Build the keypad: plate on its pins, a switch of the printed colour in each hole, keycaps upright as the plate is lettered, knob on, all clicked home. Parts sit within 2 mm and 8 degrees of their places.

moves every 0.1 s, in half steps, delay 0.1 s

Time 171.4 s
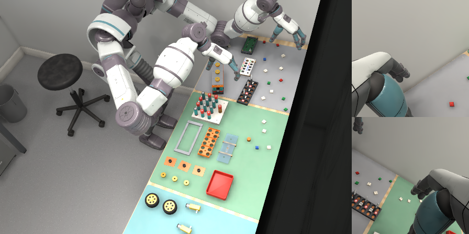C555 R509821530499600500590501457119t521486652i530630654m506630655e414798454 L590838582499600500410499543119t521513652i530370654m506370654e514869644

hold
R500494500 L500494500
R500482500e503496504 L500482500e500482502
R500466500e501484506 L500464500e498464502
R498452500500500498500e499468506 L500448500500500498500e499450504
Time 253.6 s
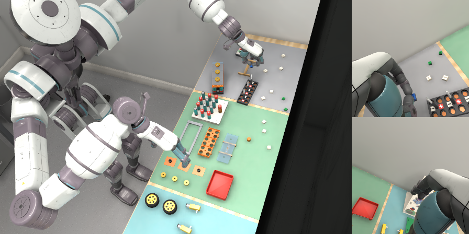C555 R454789408500600500585500448119t521486652i530630654m506630655e347768350 L548855569501600500404501527000t524452633i528432635m509445583e444762653

L505500613500508500500m500499497
L505502615500508500500e465458519
L505508613500508500500
L506518611498508500500
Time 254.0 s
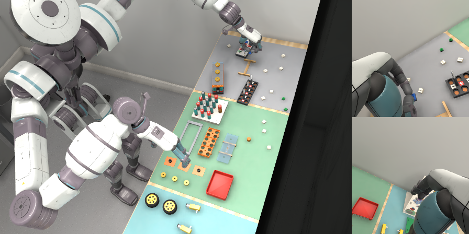C555 R454789408500600500585500448119t521486652i530630654m506630655e347768350 L549856593500600500406500533000t524452633i528432635m509444580e437751658

L506528611500508500500
L505546603500508500500
L505560593500506500500
L505576573500504500500
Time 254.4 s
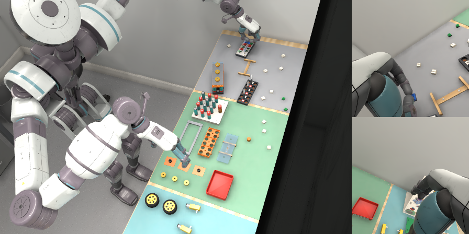C555 R454789408500600500585500448119t521486652i530630654m506630655e347768350 L550860613500600500407500538000t524452633i528432635m509444580e434749659

L502584551
L501574526
L500552510
L498526502
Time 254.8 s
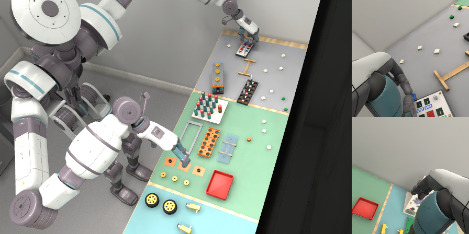C555 R454789409500600500585500448119t521486652i530630654m506630655e347768350 L550877627500600499408500540000t524452633i528432635m509444580e437756658

Lt500497499i500503499
Lt500498499i500502499m500501502
L500500500500502500500m500501503
Lm500501504
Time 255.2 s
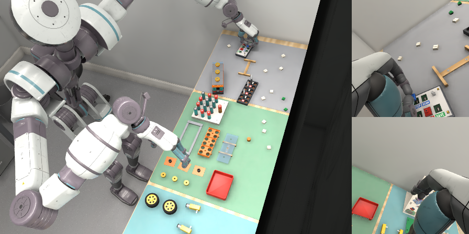C555 R454789408500600500585500448119t521486652i530630654m506630655e347768350 L550880627500600500408500540000t524452634i527432636m509444580e438758657

L502500500
hold
L502506500
L504514499502502500500m500500501
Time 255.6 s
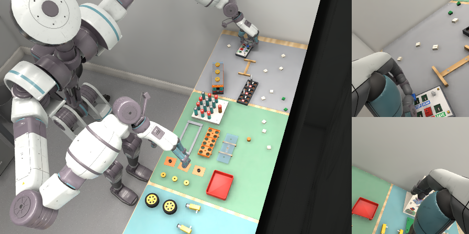C555 R454789408499600500585500448119t521486652i530630654m506630655e347768350 L550880627500600500409500541000t524453634i527432635m509445584e438758657

L504520501
L502520502
L500518500
L500514498
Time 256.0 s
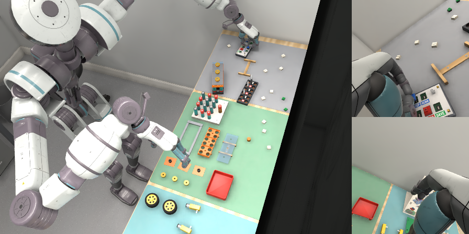C555 R454789408499600500585500448119t521486652i530630654m506630655e347768350 L551884627500600500409500542000t524453634i527432635m509445584e439760656

hold
L500502500
hold
hold
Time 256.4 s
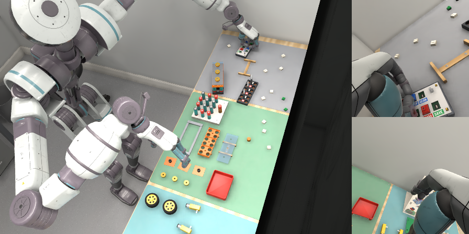C555 R454789408500600500585500448119t521486652i530630654m506630655e347768350 L551885627500600500409500542000t524453633i528432635m509445584e440761656

L500508500t501495497i501504498m500500501
L500514500t502491495i502508496m499500500
L500522500t502486493i502512494m500500498
L500528500t503483491i503515492m500500496
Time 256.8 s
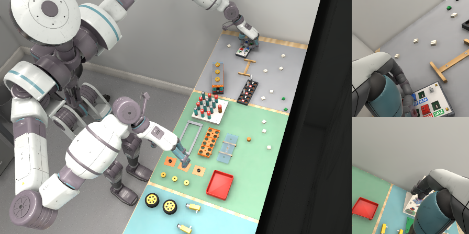C555 R454789408500600500585500448119t521486652i530630654m506630655e347768350 L551886627500600500409500542000t524453633i528432635m509445585e440761656

L500528500500500502500t503481490i503516490
Lm500499497
Li503516491m500499498
Lm500499498
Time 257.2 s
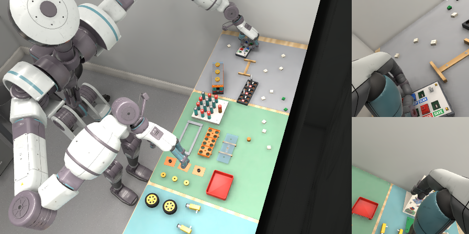C555 R453790408500600500585500448119t521486652i530630654m506630655e347768350 L551886627500600500409500541000t524453633i528432634m509445581e441762656

L500524498t502485493i502512493m500500499
L500512498t500495498i500504498m500500501
L500500498t499500500i499500500
L500498498t500501500i500499500
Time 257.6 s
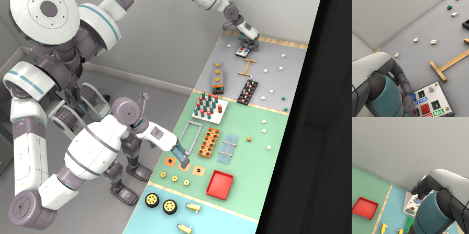C555 R454790408500600500585500448119t521486652i530630654m506630655e347768350 L551886627500600500409500541000t524453633i528432634m509444579e440762656

L500496498i500501500
L500480498i500499500
L502462491
L512446469500502500500i500498500m500501502
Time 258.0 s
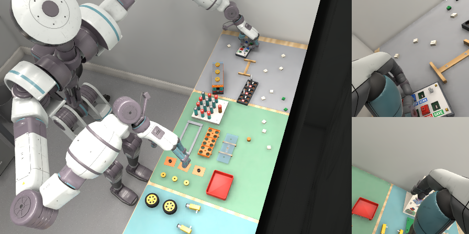C555 R454789408499600500585500448119t521486652i530630654m506630655e347768350 L551885627500600500409500542000t524454633i528432634m509444580e440761656

L521446441i500498501m500501506
L530454416500506500500i499498501m500501509
L535468401500508500500m500501508
L537482392500510500500m500500506
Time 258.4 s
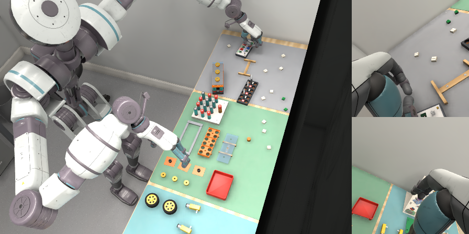C555 R454789409500600500585500448119t521486652i530630654m506630655e347768350 L554875619500600500410500543000t524454633i528430635m509445584e440759656

L537490390500510500500
L539494390498508500500m500500502
L539496390498508500500
L537500390500510500500
